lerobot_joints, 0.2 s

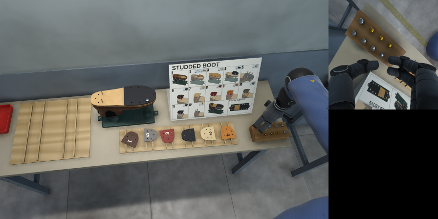R joints 104 79 -126 78 -68 7 -37, 604 -859 858, 0 0 -100, -59 81 1, 19, tips 0 -22 159, 15 20 160, -15 20 160. Torso joints 756. Base. Camera 197 -320 1898, 45 -7 -89, -12 -99 2
{"j1.pos": 103.8, "j2.pos": 78.9, "j3.pos": -126.1, "j4.pos": 77.7, "j5.pos": -68.5, "j6.pos": 7.1, "j7.pos": -36.5, "grip.pos": 13, "thumb_x.pos": 0.0, "thumb_y.pos": -21.5, "thumb_z.pos": 158.6, "index_x.pos": 15.2, "index_y.pos": 20.0, "index_z.pos": 160.4, "middle_x.pos": -15.2, "middle_y.pos": 20.4, "middle_z.pos": 160.3, "t1.pos": 756.5, "forward.pos": 0.0, "left.pos": 0.0, "turn_left.pos": 0.0}

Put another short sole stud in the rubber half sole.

{"j1.pos": 100.0, "j2.pos": 78.8, "j3.pos": -123.4, "j4.pos": 76.8, "j5.pos": -67.3, "j6.pos": 6.3, "j7.pos": -36.6, "grip.pos": 13, "thumb_x.pos": 0.0, "thumb_y.pos": -21.4, "thumb_z.pos": 158.6, "index_x.pos": 15.2, "index_y.pos": 20.1, "index_z.pos": 160.3, "middle_x.pos": -15.2, "middle_y.pos": 20.3, "middle_z.pos": 159.7, "t1.pos": 758.0, "forward.pos": 0.0, "left.pos": 0.0, "turn_left.pos": 0.0}
